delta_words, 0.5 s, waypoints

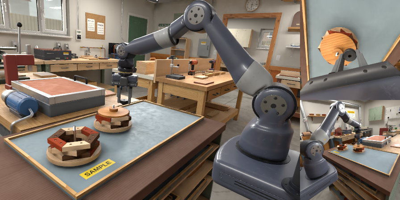R -100 261 902, -1 100 0, 100 1 -5, 38. Base. Camera 1286, 2 27 96, 100 -7 0

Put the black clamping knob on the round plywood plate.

R left 25 down 1 away 2 tipaway 0 close 37 B500500500
